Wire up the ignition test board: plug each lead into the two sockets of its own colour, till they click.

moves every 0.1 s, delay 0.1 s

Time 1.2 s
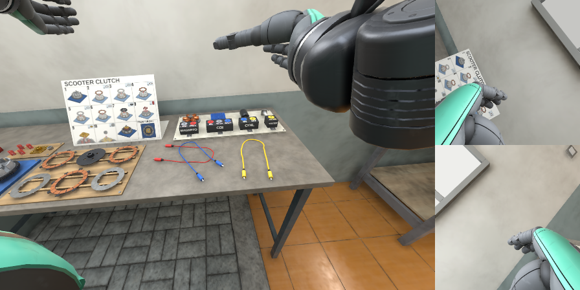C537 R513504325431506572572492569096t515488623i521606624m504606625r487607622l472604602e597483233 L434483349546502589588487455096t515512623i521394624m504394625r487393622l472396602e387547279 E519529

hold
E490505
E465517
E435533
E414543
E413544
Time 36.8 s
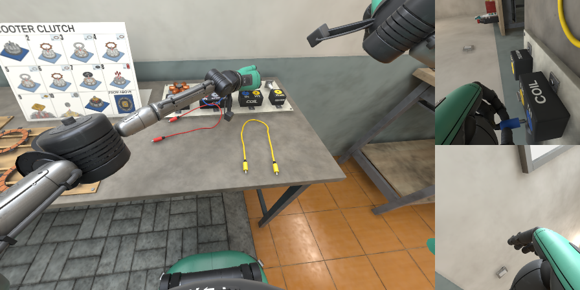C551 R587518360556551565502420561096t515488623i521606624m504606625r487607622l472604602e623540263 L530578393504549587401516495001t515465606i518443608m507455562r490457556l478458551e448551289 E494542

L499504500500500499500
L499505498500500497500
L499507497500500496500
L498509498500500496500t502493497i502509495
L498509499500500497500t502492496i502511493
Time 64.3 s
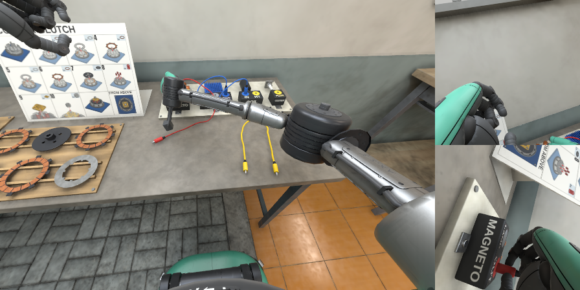C551 R467583384538553576411500545003t516533607i518558609m507545563r490543556l478542551e547551301 L432522336544566561510564423014t517474606i517433608m507457574r490460566l479461559e398578245 E494542

R500500500t500494499i499507499m500500502r500499501l500499501
R499498497t500490500i499510499m500499506r500497503
R497495493t501492501i499508500r500498506l501498505
R494491488t501498501i500504500m500500506r500499504l500499504
R492487484t501502500m500500506r500500503l501498506
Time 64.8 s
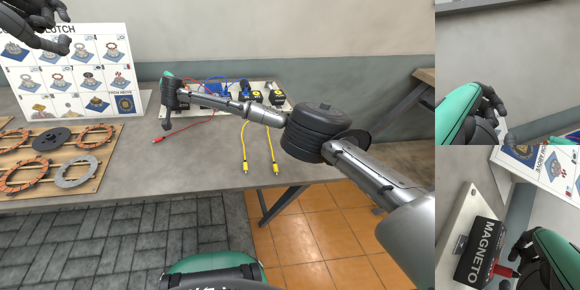C551 R466581381538553576411500545017t516523607i517568608m507544569r490540561l479540555e547551301 L432522336544566561510563423014t517474606i517433608m507457574r490460566l479461559e398578245 E494542

R490484477498501501500r500500502
R489481471496502503500m500500503r500500502l501499504
R489479465493503506500t500501500i500499500r500500502l500500502
R490479461490503509500r500500502
R491482463488503510500m500500501r500500502e500498501
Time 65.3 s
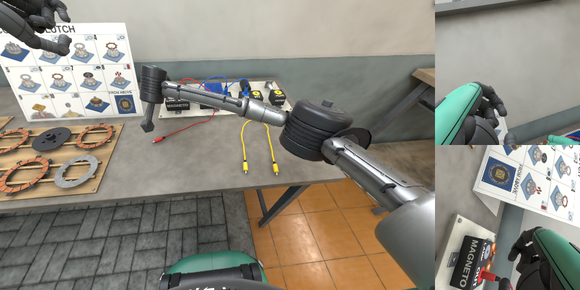C551 R460572364536563569412497548015t517526606i518567608m507544574r490540564l479539559e547550302 L432522336544566561510563423014t517474606i517433608m507457574r490460566l479461559e398578245 E494542

R494487469488504511500r500500502e499499501
R497494478487505512500
R500500486486505512500
R501503490485505512500
R502504491485505512500
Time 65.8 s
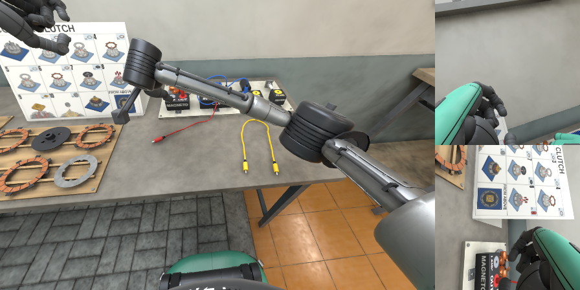C551 R459569352526583550417492556014t517526606i518567608m507544574r490540566l479539559e547551301 L432521336544566561510563423014t517474606i517433608m507457574r490460566l479461559e398578245 E494542

R502504491486504512500
R502504491486504513500
R502504491486505513500
R502505491486505512500
R502505491486504512500
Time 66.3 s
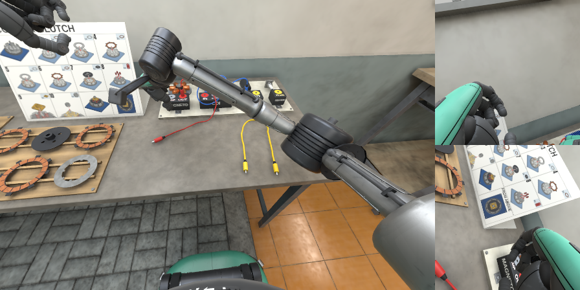C551 R459572346506598521426490566014t517526606i518567608m507544574r490540566l479539559e551558299 L432521336544566561510563423014t517474606i517433608m507457574r490460566l479461559e398578245 E494542

R502505491486504513500
R502505491486505513500
R502505491486505512500
R502505491487504512500
R503507491487504512500e511513493
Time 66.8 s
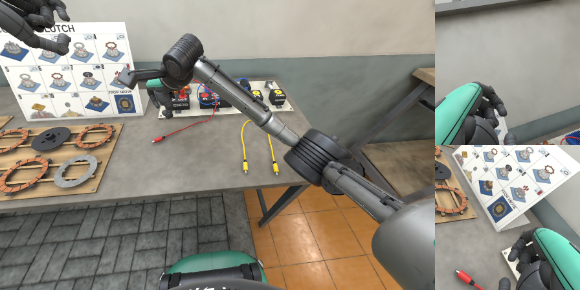C551 R459575340484599496433492574014t517526606i518567608m507544574r490540566l479539559e554567295 L432521336544566561510563423014t517474606i517433608m507457574r490460566l479461559e398578245 E494542

R503511491486504512500e517509494
R502515491486505513500e517511492
R502522492486505512500
R502526492487504511500
R502521494491502508500
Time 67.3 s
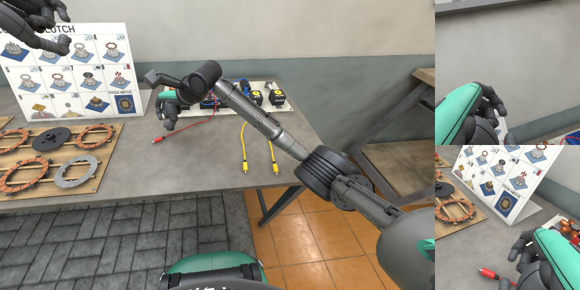C551 R459584335461588473441499581014t517526606i518567608m507544574r490540566l479539559e562575290 L432522336544566561510563423014t517474606i517433608m507457574r490460566l479461559e398578245 E494542

R501514496495502505500
R501507499498501503500
R500502499499500501500
R500500500
hold
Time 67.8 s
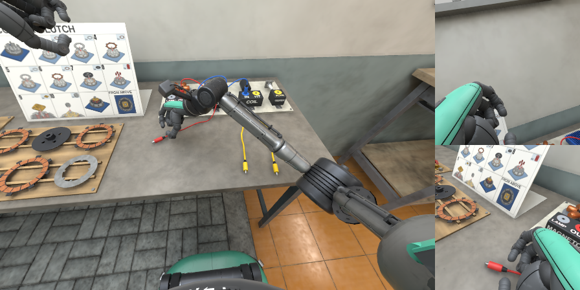C551 R460588334457585469442500582014t517526606i518567608m507544574r490540566l479539559e563578287 L432522336544566561510563423014t517474606i517433608m507457574r490460566l479461559e398578245 E494542

hold
R497503500
R492507501500501500500
R486513503
R483516504500501500500
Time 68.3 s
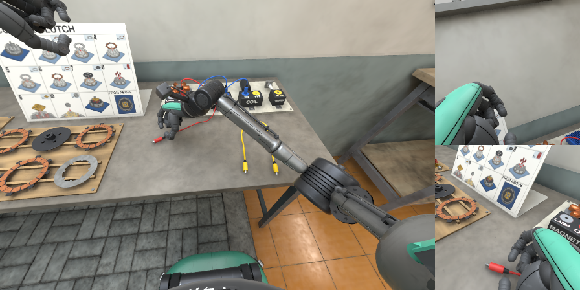C551 R456591334457585469443500582014t517526606i518567608m507544574r490540566l479539559e560578287 L432522336544566561510563423014t517474606i517433608m507457574r490460566l479461559e398578245 E494542

R485517503
R489515501501501500500
R494513500
R497510499
R500509499
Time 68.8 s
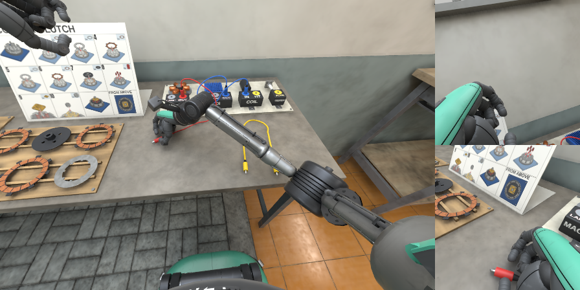C551 R451599335456585470444500583014t517526606i518567608m507544574r490540566l479539559e556580286 L432522336544566561510563423014t517474606i517433608m507457574r490460566l479461559e398578245 E494542

R500507499
R500505500
R500503500
hold
hold
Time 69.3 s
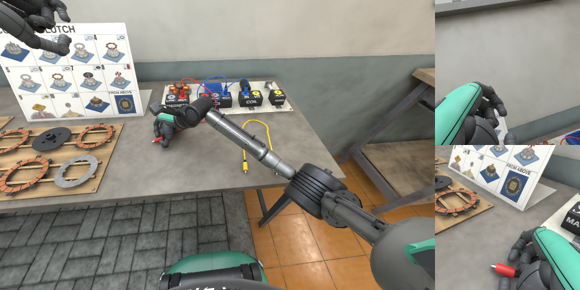C551 R451601335456585471444499583014t517526606i518567608m507544574r490540566l479539559e556581285 L432522336544566561510564423014t517474606i517433608m507457574r490460566l479461559e398578245 E494542

R501503499t500503501i500497500
R501503498t500505500i500495500
R501502498
Ri501495500
Ri501495500
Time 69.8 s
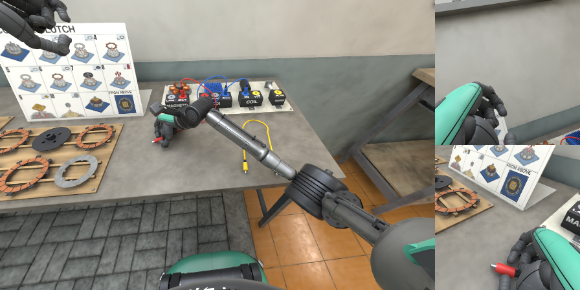C551 R451601335456585471444499583007t518531606i518562608m507544574r490540566l479539559e557581285 L432522336544566561510563423014t517474606i517433608m507457574r490460566l479461559e398578245 E494542

Rt500502500
Rt499498500i500495500
Ri500495500
Ri500498500
Rt500506499i501496498m500500499r500500499l500500499
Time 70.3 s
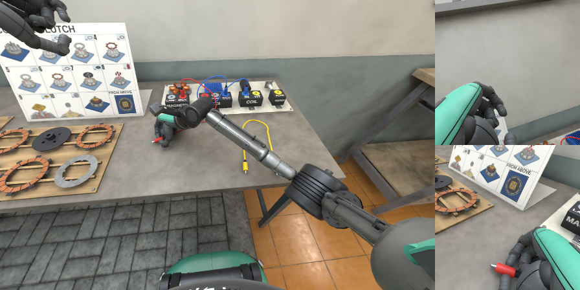C551 R451601335456585471444499583005t518530606i519556608m507544574r490540566l479539559e557581285 L432522336544566561510563423014t517474606i517433608m507457574r490460566l479461559e398578245 E494542

Rt501513496i502492495m500500497r500500497l501500497
R501500499t502517493i503488492
R501496500t501516493i502487492m500500497r500500497
R502490502t501513494i502488493m500500497r500500497l501500497
R503484503501499499500t501508497i502492496m500500497
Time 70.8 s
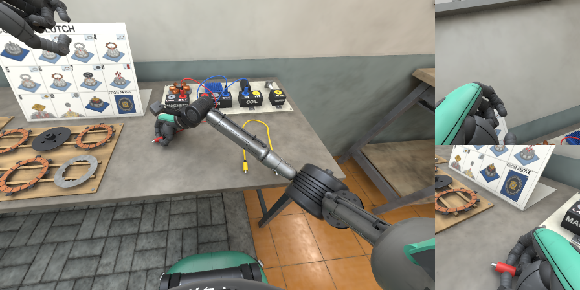C551 R452599335456585471444500583001t518534606i520556608m507544570r490540562l479539556e557580285 L432522336544566561511563423014t517474606i517433608m507457574r490460566l479461559e398578245 E494542

R506480504505498496500t500506497i500493496m500500497r500500497
R508476507508497494500t501506497m500500497r500500497l500500498
R511473509511495492500i500493496m500500497l500500498
R513472511513494490500m500500497r500501498l500501498
R513472511514494489500
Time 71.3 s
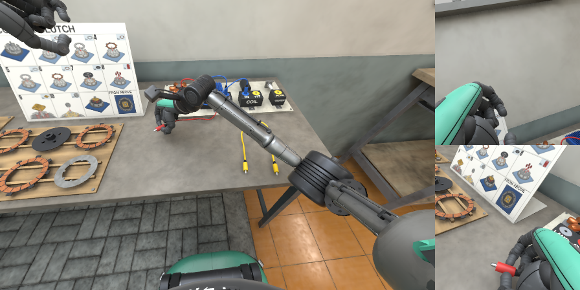C551 R456588339467592481439494579001t518534606i518557608m507544566r491540558l479539553e558575290 L432522336544566561511563423014t517474606i517433608m507457574r490460566l479461559e398578245 E494542

R513472511515494489500m500500497r499501499l500501499
R513474512515494489500
R514478512515494489500m500501498r499501499l500501499e508479511
R516486513514494489500
R516491513514494489500
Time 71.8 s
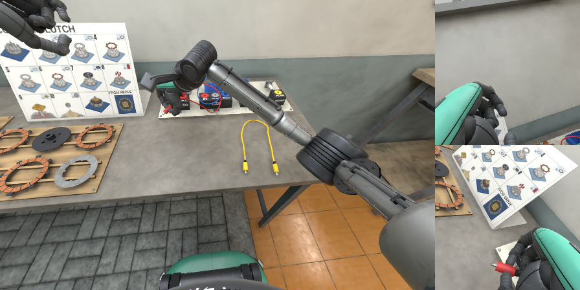C551 R464576346487599505428487569002t518534606i518557608m507545563r490541557l479541551e561564297 L432522336544566561511563423014t517474606i517433608m507457574r490460566l479461559e398578245 E494542

R516496513515493489500r500502499l500501500
R517497514515493489500
R518498515514494489500
R517498514515494490500
R517499513515494490500
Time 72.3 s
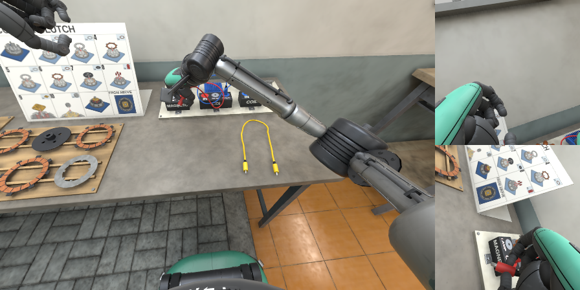C551 R475574356506594535417485554002t518534606i518557608m507545562r490543556l478542551e568559299 L432522336544566561511563423014t517474606i517433608m507457574r490460566l479461559e398578245 E494542

R518499514515494489500
R517498514515494489500
R517499514514494489500
R518499515514494489500
R517500515515494489500
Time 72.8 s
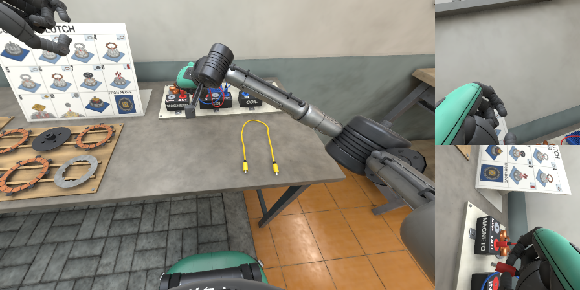C551 R484573364517580558410489541002t518534606i518557608m507545562r490543556l478542551e574557298 L432522336544566561511563423014t517474606i517433608m507457574r490460566l479461559e398578245 E494542

R514502517514495490500
R511505520512495491500
R505507524510495492500
R500510526509496493500
R498510526509497494500t500507496i502492496
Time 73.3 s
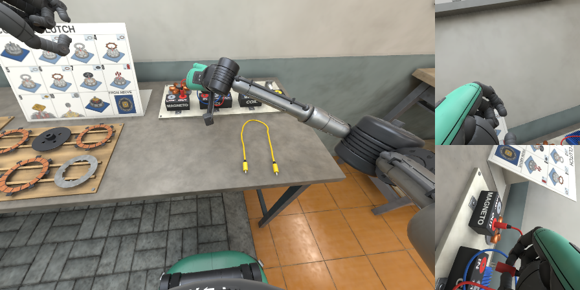C551 R489575378522559577405497530002t518534606i518557608m507545562r490543556l478542551e577556298 L432522336544566561510563423014t517474606i517433608m507457574r490460566l479461559e398578245 E494542

R498510524508497495500t500509496i502490495
R499507518506497496500t501511495i502488494
R499504512504498498500t502513494i502487493
R499502506502499499500t502512494i502488493
R500501501t501507497i502492496l500500499
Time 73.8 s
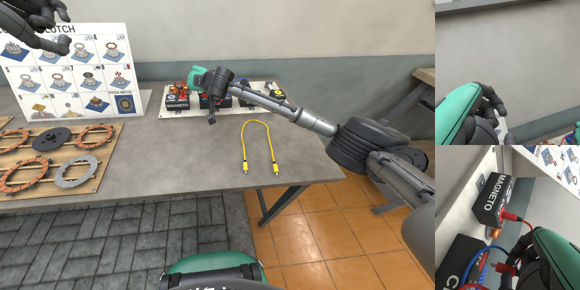C551 R488578386522550584403500526001t517534606i518556608m507545562r490543556l478542551e574556298 L432522336544566561510563423014t517474606i517433608m507457574r490460566l479461559e398578245 E494542

hold
hold
R501501501502500506500
R501503502503500512500e508510494
R502505501502500509500t501509496i500491495
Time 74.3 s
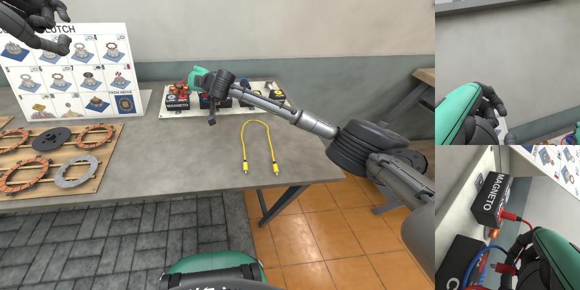C551 R488579387520550584404494526002t517534606i520556609m507545562r490543556l478542550e574558298 L432522336544566561511563423014t517474606i517433608m507457574r490460566l479461559e398578245 E494542

R501503500t501508496
R500503500
R499502500
R500503500
R501504500501500501500
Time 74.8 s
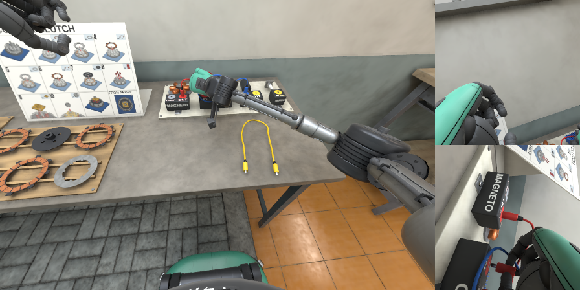C551 R488580387517550585404488526002t517534606i518556608m507545562r490543556l478542550e576560296 L432522336544566561511563423014t517474606i517433608m507457574r490460566l479461559e398578245 E494542

R501506499501500502500
R501507497501500503500
R501510497501500504500t502509496i502490495
R501511498501500504500t502511495i502488494
Rt503512494i503487492
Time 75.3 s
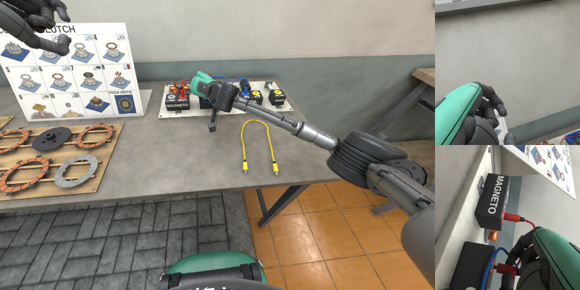C551 R488582386513549586405482525001t515534606i518557608m507545562r490543556l478542550e576564294 L432522336544566561510564424014t517474606i517433608m507457574r490460566l479461559e398578246 E494542

R501508500t504514493i503486491
R501508501t504515492i503484490
hold
Rt505518490i504482488l501500501
R500510501498501497500t505523485i504477483
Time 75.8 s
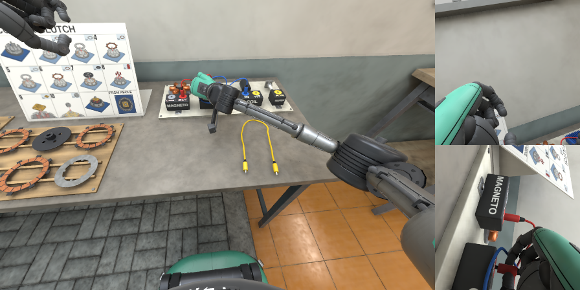C551 R488583386513548587405481525001t515535606i519556608m507545562r490543556l478542550e577564294 L432522336544566561510564424014t517474606i517433608m507457574r490460566l479461559e398578246 E494542

R500512501498501496500t506524485i505477483
R500515501498500497500
R501517501
R501514500
hold
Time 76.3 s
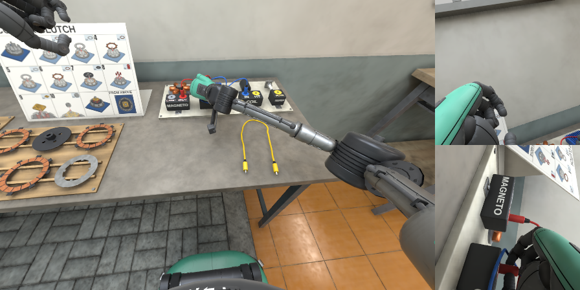C551 R488584387515549586405484525000t513536605i519556608m507545562r490543556l478542551e576564295 L432521336544566561510564424014t517474606i517433608m507457574r490460566l479461559e398578246 E494542

hold
R501515500
R501517500499500498500
hold
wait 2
R500510501
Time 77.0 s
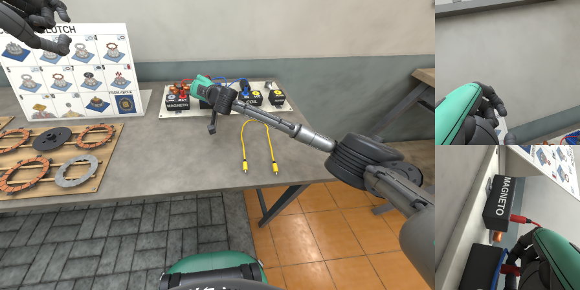C551 R488585387515549586404484525000t512536605i519556608m507545562r490543556l478542551e575564295 L432521336544566561510564424014t517474606i517433608m507457574r490460566l479461559e398578246 E494542

R500505501498501498500
R500500501499501497500
R500496501499500497500
R500496500
hold
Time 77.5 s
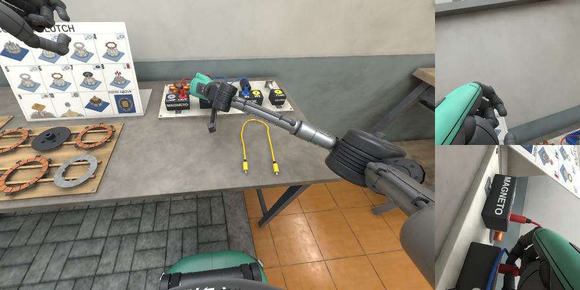C551 R488584386516550585404488526000t514535606i519556608m507545562r490543556l478542551e575562295 L432521336544566561510563423014t517474606i517433608m507457574r490460566l479461559e398578245 E494542

R500497500
hold
hold
R500498500t505517491i503484489m500499503r500499502l500499501
R500499500t504504498i501499497m500498507r500499503l501498503
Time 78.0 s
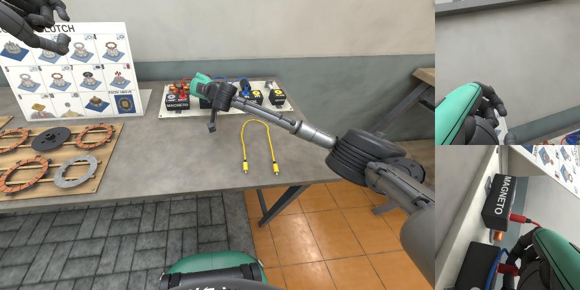C551 R488584386517550585404488526000t514535606i519556608m507545563r490543556l478542551e575562295 L432521336544566561510563423014t517474606i517433608m507457574r490460566l479461559e398578245 E494542

Rt503493501i499510500m499500508r500498508l501498505
Rt502490502i498512500m499501507r500498507l500499504
Rt502490502i498511500m500500506l500499503
Rt500495500i498508500r500499503
R499499497t500499499m500500502r500500502l500500502
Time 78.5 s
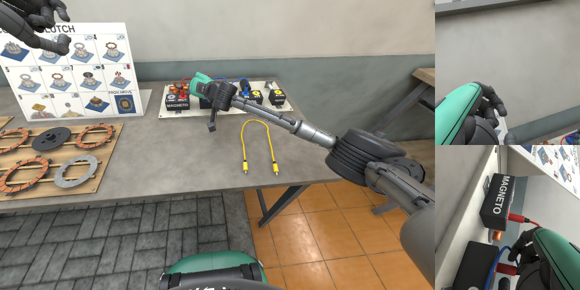C551 R488583386516550585404488526016t518525607i517569607m506543573r490540565l478539557e575562295 L432522336544566561511563423014t517474606i517433608m507457574r490460566l479461559e398578245 E494542

R499497494t500501499m500500502l501500502
R498492488m500500501
R497488483t500501500i500497500l501500502
R496485477498500500500
R495483472495499500500l500500501
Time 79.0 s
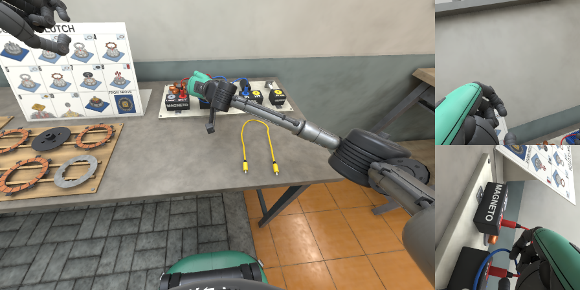C551 R487579379516551585404488526015t517526606i517569607m506543575r490540566l479539559e578562295 L432522336544566561510563423014t517474606i517433608m507457574r490460566l479461559e398578245 E494542

R496481466492499501500e509488502
R497480462489499501500i500499500
R499481461486498501500
R502485463484497502500
R508491469483497502500
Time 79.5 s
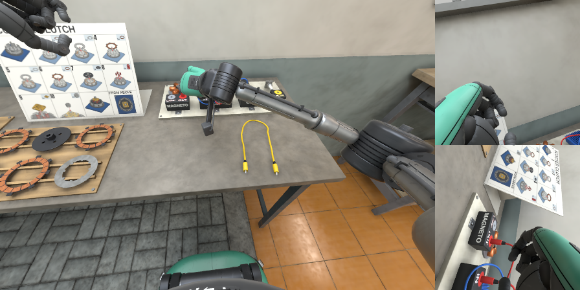C551 R486570359512568573403492524014t517527606i517568607m506543575r490540566l479539560e583556296 L432522336544566561510563423014t517474606i517433608m507457574r490460566l479461559e398578245 E494542

R515496476482498502500
R519500480482498502500
R520502482481497502500
R520503483481497502500
R520503484481497503500
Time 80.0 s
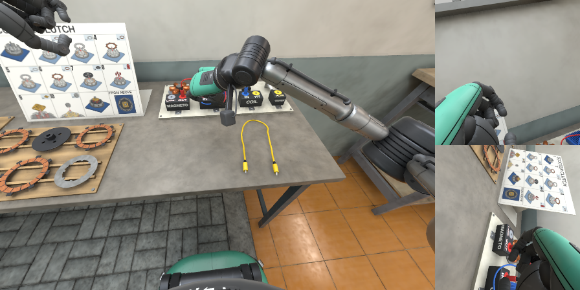C551 R494570348508586550402496522014t517527606i517568607m506543575r490540566l479539560e589554293 L432522336544566561510563423014t517474606i517433608m507457574r490460566l479461559e398578245 E494542

R521504483481497503500
R521504483481497502500
R521504484481497502500
R520504484481498502500
R520504483481498502500
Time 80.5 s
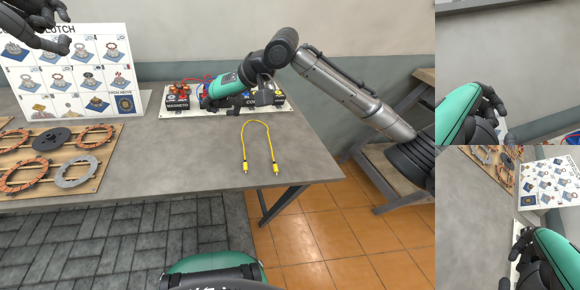C551 R505573337502598518401499517014t517527606i517568607m506543575r490540566l479539560e597553289 L432522336544566561510563423014t517474606i517433608m507457574r490460566l479461559e398578245 E494542

R520504483481497502500
R520505483482497502500
R520505484482497502500e510499493
R520506483482497502500
R520507484482497502500
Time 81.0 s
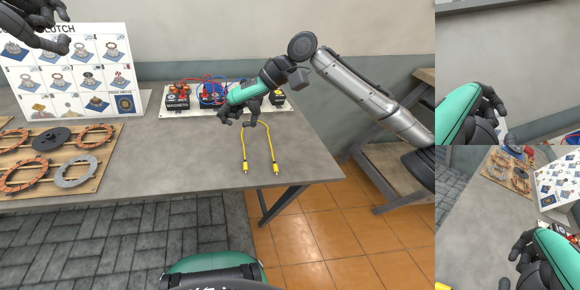C551 R517576326498598481401500511014t517527606i517568607m506543575r490540566l479539560e604553284 L432521336544566561510563423014t517474606i517433608m507457574r490460566l479461559e398578245 E494542

R519512484482497502500
R517518485483497502500
R516522487484498501500
R514523489486498501500
R510518491490498501500
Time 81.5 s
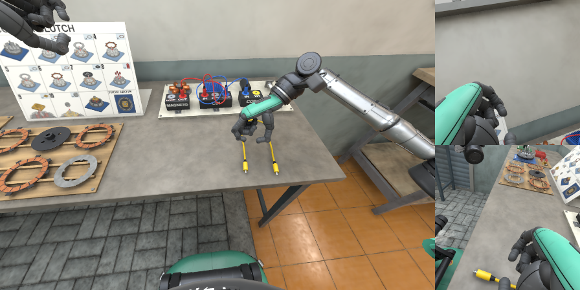C551 R526584318497589454400500507014t517527606i517568607m506543575r490540566l479539560e606556280 L432521336544566561510563423014t517474606i517433608m507457574r490460566l479461559e398578245 E494542

R506511494494499501500
R503505497497499500500
hold
hold
hold
R497503498
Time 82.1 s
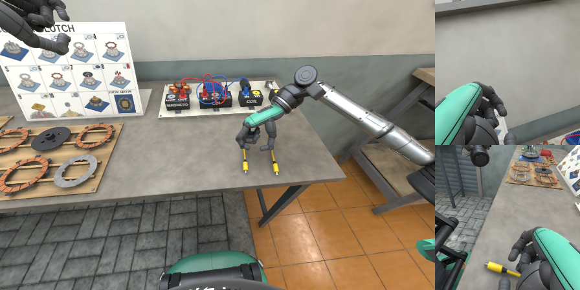C551 R528588315497585447400500505014t517527606i517568607m506543575r490540566l479539560e606558278 L432521336544566561510563423014t517474606i517433608m507457574r490460566l479461559e398578245 E494542

R493507495
R489512491
R487516489
R489517490
R493515492
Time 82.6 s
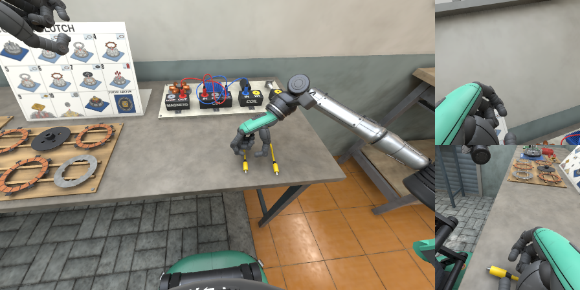C551 R524594311497585447400500505014t517527606i517568607m506543575r490540566l479539560e606561277 L432521336544566561510563423014t517474606i517433608m507457574r490460566l479461559e398578245 E494542

R497512495
R499510497
R500509499
R500508500
R500506500
